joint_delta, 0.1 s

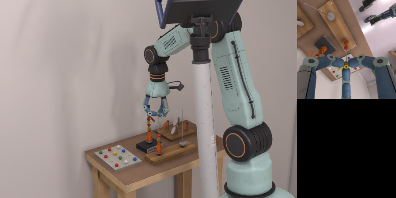R joints -5 8 108 -1 57 -114, 417 34 192, -1 0 -100, -49 87 0, 10, tips 0 -14 132, 11 6 132, -11 6 132. Torso joints 283. Base. Camera -991 1041 937, 77 -53 -36, -57 -82 -2

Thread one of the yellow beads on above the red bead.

R500504505500491500490t500502499i498498498m502498498
